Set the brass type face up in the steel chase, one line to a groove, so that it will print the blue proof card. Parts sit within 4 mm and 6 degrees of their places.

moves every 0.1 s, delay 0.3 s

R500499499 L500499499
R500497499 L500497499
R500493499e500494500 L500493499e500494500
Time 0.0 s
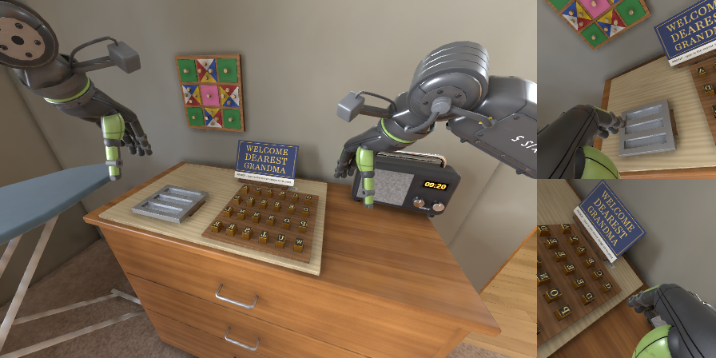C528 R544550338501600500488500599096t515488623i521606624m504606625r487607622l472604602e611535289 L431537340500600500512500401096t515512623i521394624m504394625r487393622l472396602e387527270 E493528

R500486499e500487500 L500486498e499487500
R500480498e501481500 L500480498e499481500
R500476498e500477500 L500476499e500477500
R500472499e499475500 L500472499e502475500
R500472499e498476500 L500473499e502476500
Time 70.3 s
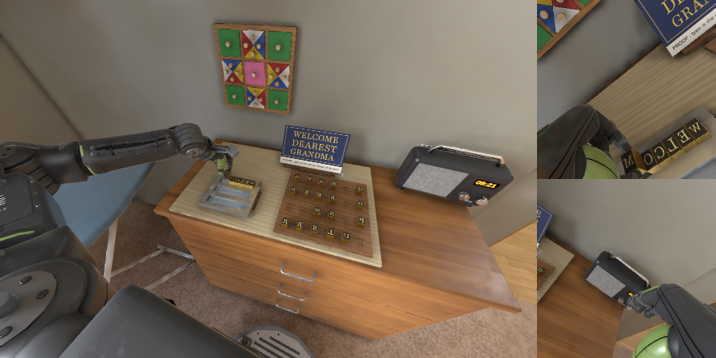C545 R611545295500600499540501592096t515488623i521606624m504606625r487607622l472604602e630536214 L462615374500600500472500404010t515470624i515435625m507455563r489457556l478458551e391556308 E524545

L500498499
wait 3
L501498499
L501498498
hold
L500499499
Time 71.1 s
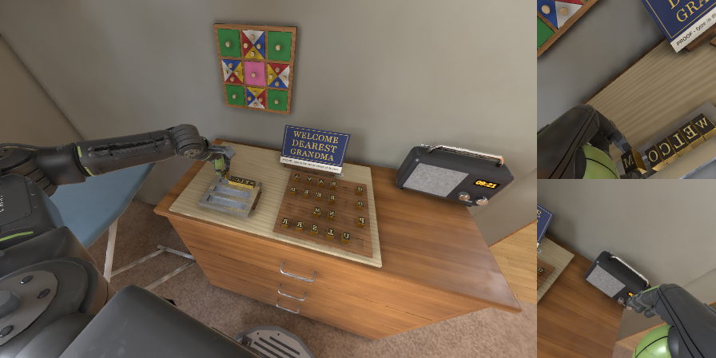C545 R611545295500600499540501592096t515488623i521606624m504606625r487607622l472604602e630536214 L461615374500600500472500404010t515470624i515435625m507455563r489457556l478458551e391556308 E524545

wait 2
L500499499
L501500499499500501500
L501502499
L501503500
L500504499
L500504499e500497501
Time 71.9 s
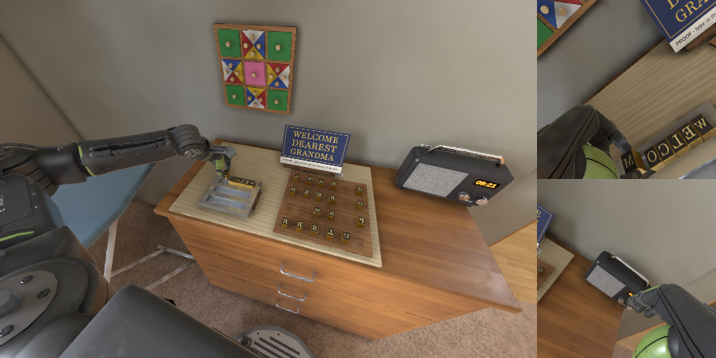C545 R611545295500600499540501592096t515488623i521606624m504606625r487607622l472604602e630536214 L461616374499600499472499404010t515470624i515435625m507455563r489457556l478458551e391557309 E524545

L500505499
L500504500
L500505499
L500504499
L500504498
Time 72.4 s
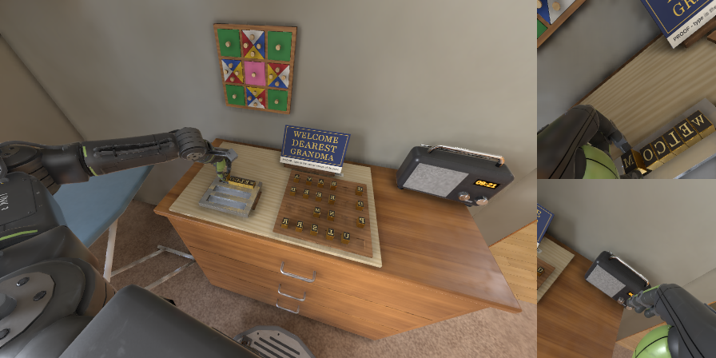C545 R611545295500600499540501592096t515488623i521606624m504606625r487607622l472604602e630536214 L461619374499600499472499404010t515470624i515435625m507455563r489457556l478458551e392556309 E524545

L500503498
L502502498
L502501498
L501501499
hold
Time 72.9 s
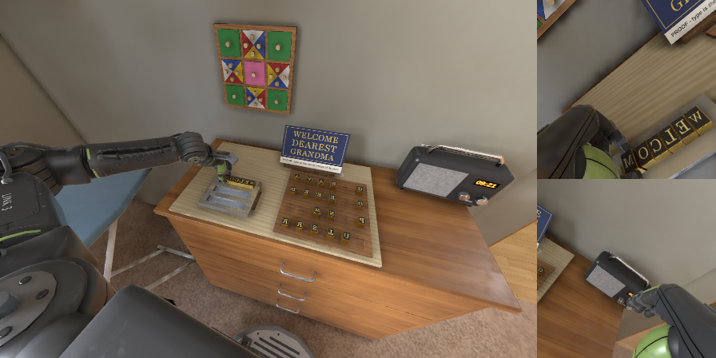C545 R611545295500600499540501592096t515488623i521606624m504606625r487607622l472604602e630536214 L462621374499600499472499404010t515470624i515435625m507455563r489457556l478458551e392557310 E524545

hold
Lt501485496i502514496
Lt501493498i501507498
Lt500501500i500499500
Lt500503500i500497500
hold
L500497499
L499493499t500502500i500501500m500501502r500501501l500501501
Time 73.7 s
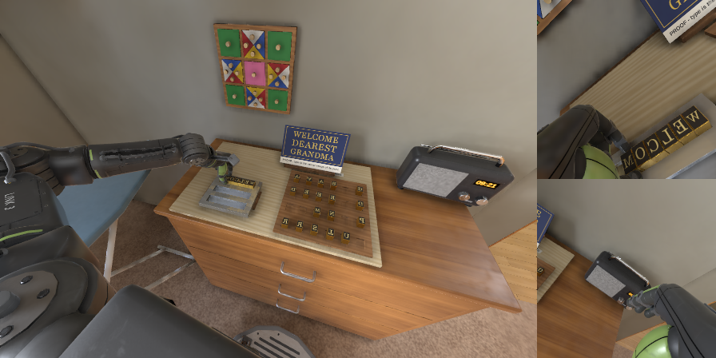C545 R611545295500600499540501592096t515488623i521606624m504606625r487607622l472604602e630536214 L462622374499600499472499404012t514471624i515433625m507455563r489457556l478458551e393557310 E524545

L500487498i500500501m500501505r501503503
L504484498i500499500m500502507r500502506l501502505
L509483497t501501500i500499500l501501504
L518486495m499501504r500500503l501501506
L527490493r500500502
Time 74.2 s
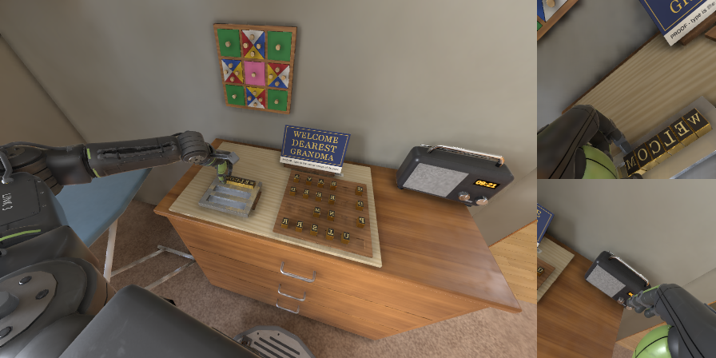C545 R611545295500600499540501592096t515488623i521606624m504606625r487607622l472604602e630536214 L462619374499600499472499404015t514474624i515432625m507456567r490460558l478459552e392556310 E524545

L538495490m500500502r500500502l501501503
L545497489m500499502r500500502
L550499487r500500502l500500501e534501527
L553499486m500499502r500500502
L554499487
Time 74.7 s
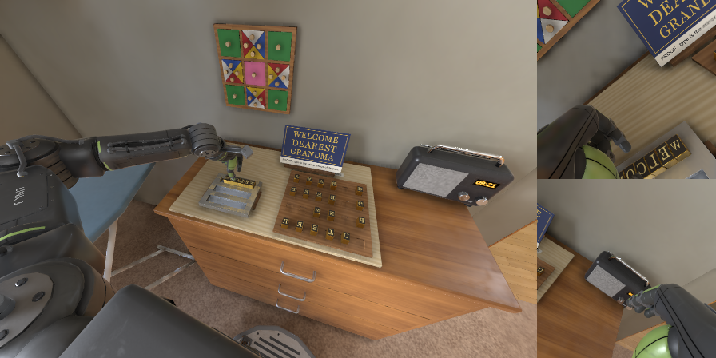C545 R611545295500600499540501592096t515488623i521606624m504606625r487607622l472604602e630536214 L476614371499600499472499404015t515475624i515431625m506458572r490460564l479461559e401557318 E524545

L553499487
L552499487
L552499486e549502517
L548500487e547500513
L543501489501501499500
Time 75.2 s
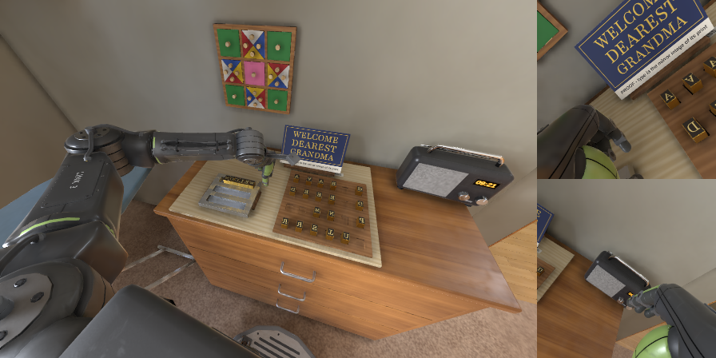C545 R611545295500600499540501592096t515488623i521606624m504606625r487607622l472604602e629536214 L505614365499600500472499404016t515475624i515431625m507457574r490460566l478461560e424559331 E524545

L534503492
L525506493
L516505495
L509504497
L503502499
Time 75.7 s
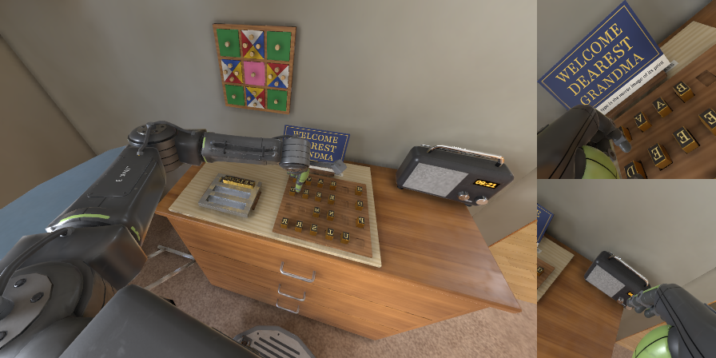C545 R611545295500600499540501592096t515488623i521606624m504606625r487607622l472604602e629536214 L527615359500600500471500404016t515475624i515431625m507457574r490460566l478461560e444561335 E524545

hold
hold
hold
hold
hold
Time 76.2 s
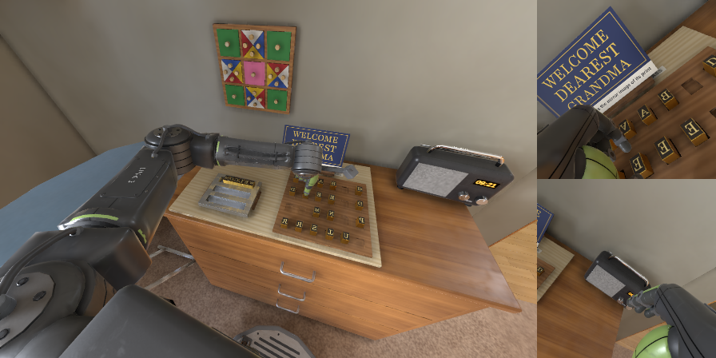C545 R611545295500600499540501592096t515488623i521606624m504606625r487607622l472604602e629536214 L531617358500600500471500404016t515475624i515431625m507457574r490460566l478461560e447562336 E524545

L498499500
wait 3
L498504500t500503500i500498500
L498508501
L498511501
L499511500
L499509500
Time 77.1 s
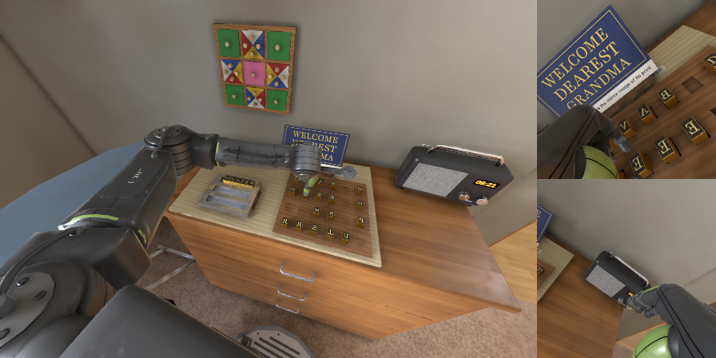C545 R611545295500600499540501592096t515488623i521606624m504606625r487607622l472604602e629536214 L531619359500600500471500404019t515477624i515430625m506457574r490460566l478461560e447563335 E524545

L499506500
hold
hold
hold
Lt500490500i500510500
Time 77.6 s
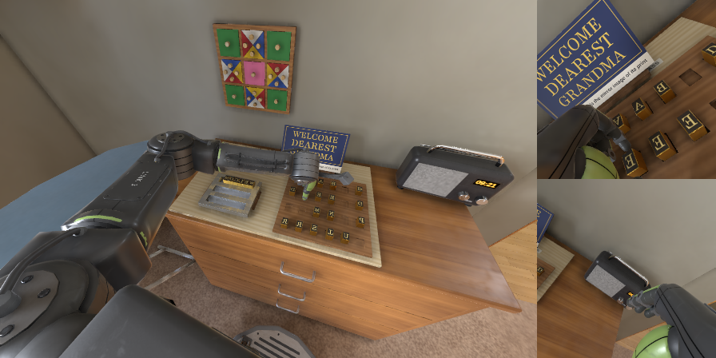C545 R611545295500600499540501592096t515488623i521606624m504606625r487607622l472604602e629536214 L531623359500600500471500404020t515478624i515429625m506456574r490460566l478461560e447566335 E524545

Lt500496500i500504500
Lt500497500i500503500
Lt500499500i500503499
Lt501492498i501510497m500500498r500500499l501500499
Lt501485496i502516495m500500497r500500497l501500497
Lt502483495i503516495m500500497
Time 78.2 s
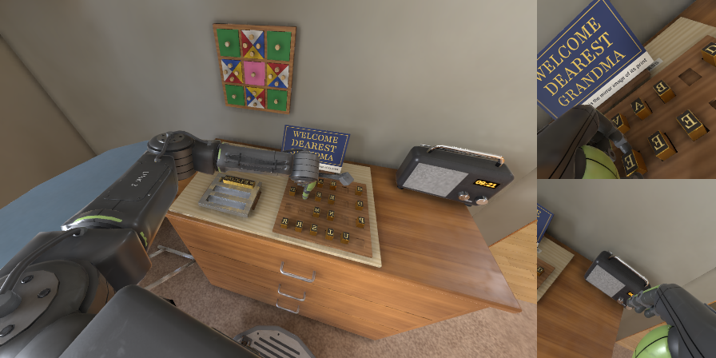C545 R611545295500600499540501592096t515488623i521606624m504606625r487607622l472604602e629536214 L531623359500600500471500404013t515473624i515434625m507456574r490460566l478461560e447566335 E524545

Lm500500497r500500497l501500497
Lt501484496m500500497r500500497
L499498499t501485496m500500497l501500498
L499493499m500500497r500500497l500500498
L498487499e500492501
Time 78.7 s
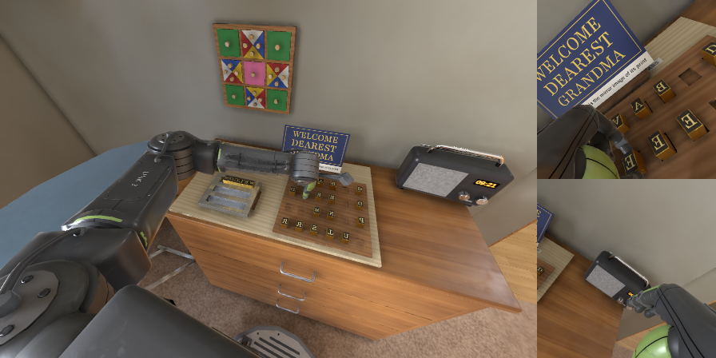C545 R611545295500600499540501592096t515488623i521606624m504606625r487607622l472604602e629536214 L531623359500600500471500404010t515471624i516436625m507456570r490460562l479461556e447566335 E524545

L494480500m500500497r500499497l500500498e496488501
L489477502e491487501
L482481504m500500497l500499498e483489500
L474487505
L464491508m500499498r500499499l500499499
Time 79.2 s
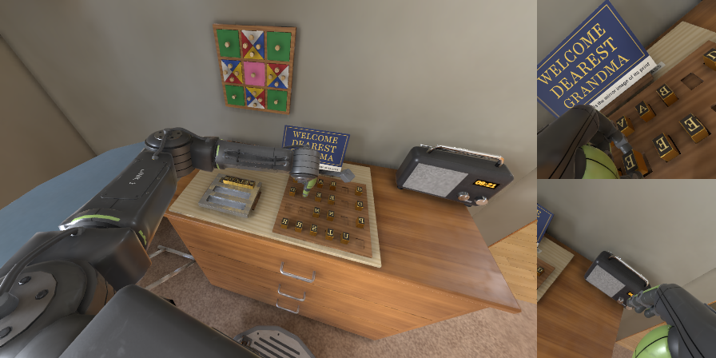C545 R611545295500600499540500592096t515488623i521606624m504606625r487607622l472604602e629536213 L530618359500600500471500404010t515471624i516436625m507456566r490460558l479461553e445562335 E524545

L457496509
L452499510
L451500511r499498499l500499499e455496485
L450499511e458493483
L450499511
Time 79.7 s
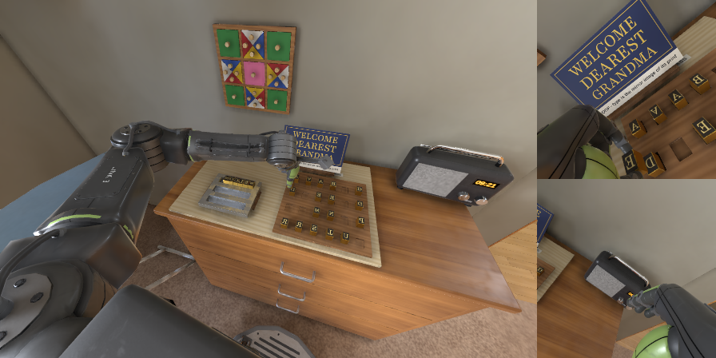C545 R611545295500600499540501592096t515488623i521606624m504606625r487607622l472604602e629536213 L513613363500600500471500404010t515471624i516436625m507455563r490459557l478460551e426559332 E524545

L450499510
L450498511
L449499511
L450499511
L455500510
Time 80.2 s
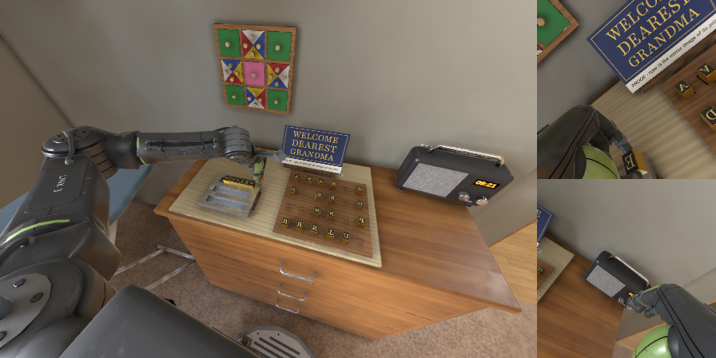C545 R611545295500600499540501592096t515488623i521606624m504606625r487607622l472604602e630536213 L486613369500600500471500404010t515471624i516436625m507455563r490457556l478459551e404557320 E524545

L460500509
L467502506t502485495
L475503504
L484503503
L491502502
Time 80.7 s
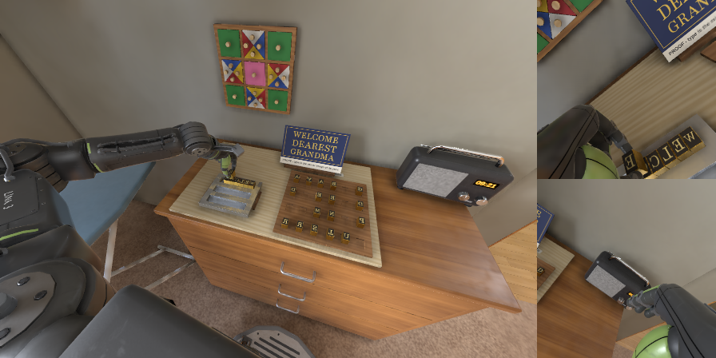C545 R611545295500600499540501592096t515488623i521606624m504606625r487607622l472604602e630536214 L463614375500600500471500404010t515471624i516436625m507455563r490457556l478459551e391556308 E524545

L496501500
hold
L500498499
hold
hold
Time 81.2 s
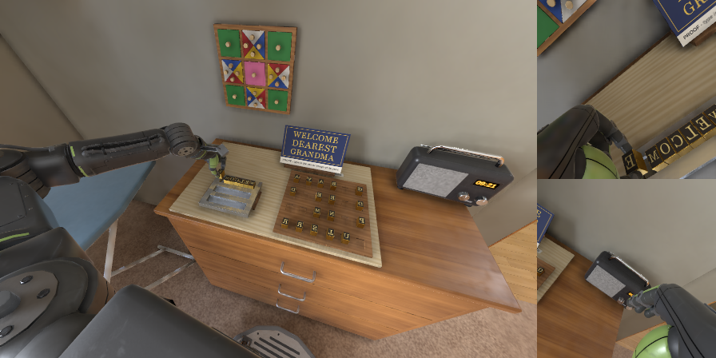C545 R611545295500600499540501592096t515488623i521606624m504606625r487607622l472604602e630536214 L456616376500600500471500404010t516471624i516436625m507455563r490457556l478459551e389556306 E524545

hold
L501499499
hold
L501498498
hold
L500498499
hold
L500500500500499501500
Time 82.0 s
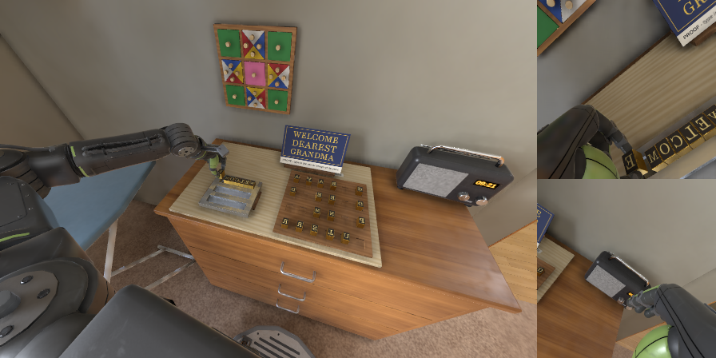C545 R611545295500600499540501592096t515488623i521606624m504606625r487607622l472604602e630536214 L457615376500600500471500404010t516471624i516436625m507455563r490457556l478459551e389556306 E524545

L501501500500498501500
L502502499500498501500
L501503499
L500504499
L500504499
L500504499
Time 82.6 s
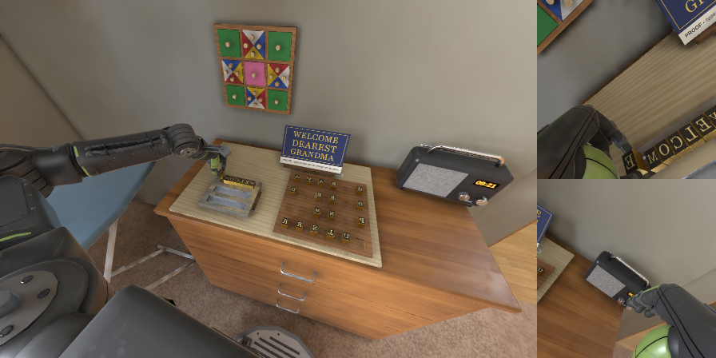C545 R611545295500600499540501592096t515488623i521606624m504606625r487607622l472604602e630536214 L457616376499600500474500403010t516471624i516436625m507455563r490457556l478459551e390557307 E524545

L500505499
L500505499
L500504499
L500503499t503485496
L500503499
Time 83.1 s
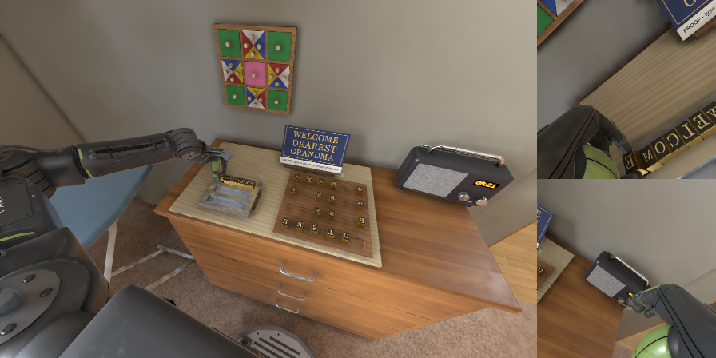C545 R611545295500600499540501592096t515488623i521606624m504606625r487607622l472604602e630536214 L457620376499600500474499404010t516471624i516436625m507455563r490457556l478459551e390557307 E524545

L500502499
L500501499
L500500499
hold
hold
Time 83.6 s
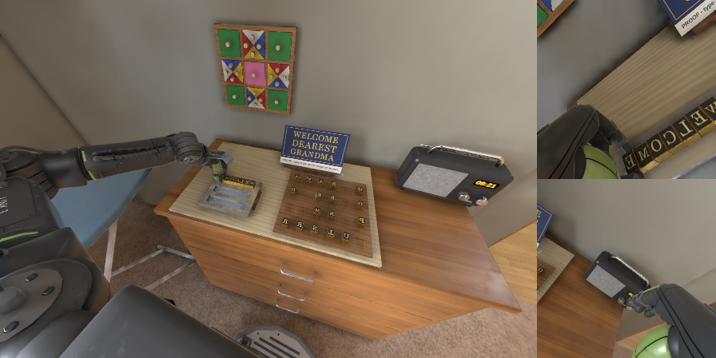C545 R611545295500600499540501592096t515488623i521606624m504606625r487607622l472604602e630536214 L457622376499600500474499404010t517471624i516436625m507455563r490457556l478459551e391558308 E524545

Lt501488497i501512497
L500499499t500495499i500505499
Lt500501500i500499500
Lt500502500i501498500
Lt500502500
L499498499i500499500
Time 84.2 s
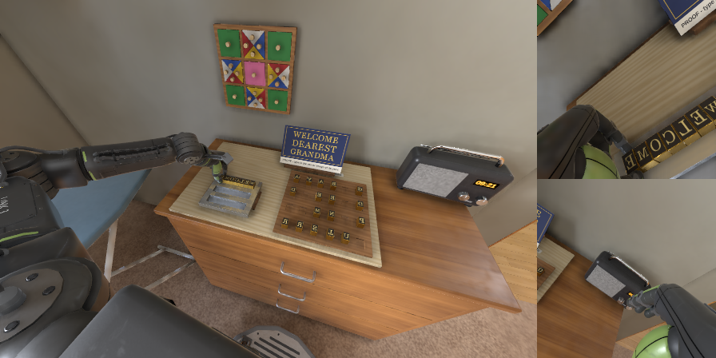C545 R611545295500600499540501592096t515488623i521606624m504606625r487607622l472604602e630536214 L457622376499600500474500404011t516472624i515436625m507455563r490457556l478459551e391558308 E524545

L499493499
L500487499
L504483498m500501503r500501502l500501501
L509483496t499501500i499499500m500501507r501503503l501502505e502493504
L517485495i499498500m500502507r500502506l501501504e507496508
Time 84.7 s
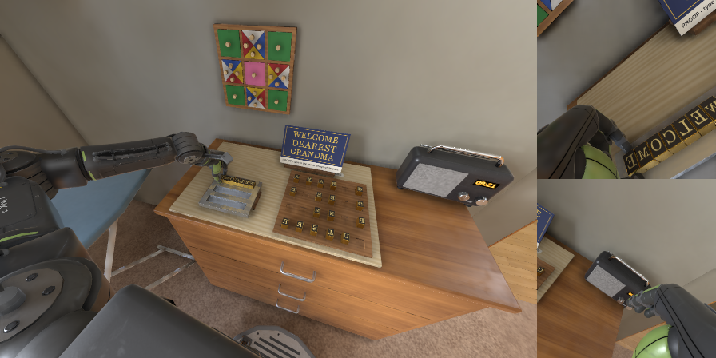C545 R611545295500600499540501592096t515488623i521606624m504606625r487607622l472604602e630536214 L457621376499600500474500404015t516474624i516433625m507455563r490457556l478459551e390557307 E524545

L525490493m500500506r500501504e510499512
L534495491m499500505l500501504
L541497490m499499503r500500502
L546499488500501500500m500500502r500500502l501501504
L548499488r500500502l501500502
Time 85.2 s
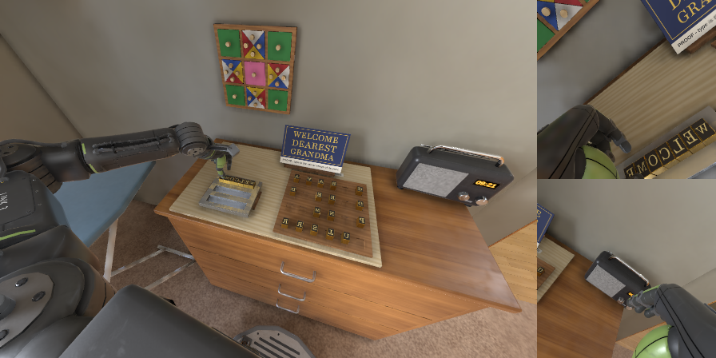C545 R611545295500600499540501592096t515488623i521606624m504606625r487607622l472604602e630536214 L465614374499600500474500403016t516475624i515431625m507457571r490460561l478460555e395556313 E524545

L549499487r500500502
L549499487500500499500m500499501r500500502e536503523
L548499488r500500502e540501522
L547499488e542501520
L544501488500501500500e539502516
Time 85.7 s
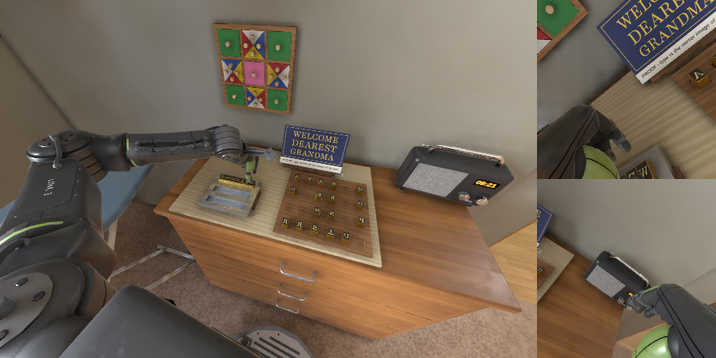C545 R611545295500600499540501592096t515488623i521606624m504606625r487607622l472604602e630536214 L490614368499600500473499404016t516475624i515431625m507457573r490460564l479461559e412558326 E524545

L539500490
L531504491
L523506493500500499500
L515505496
L508504497
